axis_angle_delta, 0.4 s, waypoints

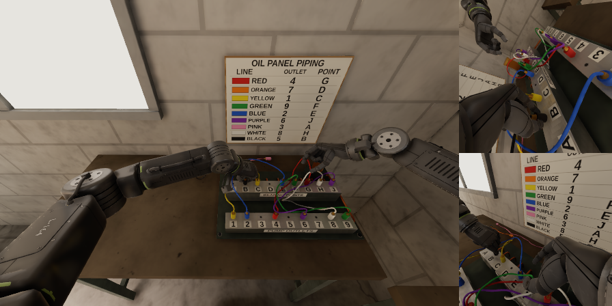R 508 -258 180, -21 58 -79, 95 31 -3, 17, tips 13 19 104, 13 60 105, 5 36 62, -8 34 56, -18 33 50. L 519 -59 86, 27 7 -96, -21 98 1, 2, tips 10 -29 104, 13 -51 106, 6 -37 53, -9 -36 47, -19 -35 43. Base. Head 0 42. Camera 135 -3 570, 74 0 -67, 0 -100 0

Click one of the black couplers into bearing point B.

right position: 0.1 0.0 0.0; rotation: -0.25 0.97 0.03 0.1; gripper: 1.7; thumb: 0.0 0.0 0.0; index: 0.0 -0.1 0.0; middle: 0.0 0.0 0.0; ring: 0.0 0.0 0.0; little: 0.0 0.0 -0.1
left position: 0.0 0.4 -1.3; rotation: 0.78 0.62 0.12 0.8; gripper: 0.0; thumb: 0.7 -3.2 -1.7; index: 0.8 3.6 -2.1; middle: 0.0 0.0 0.1; ring: 0.0 0.1 0.0; little: 0.0 0.0 0.0
base: 0.0 0.0 0.0
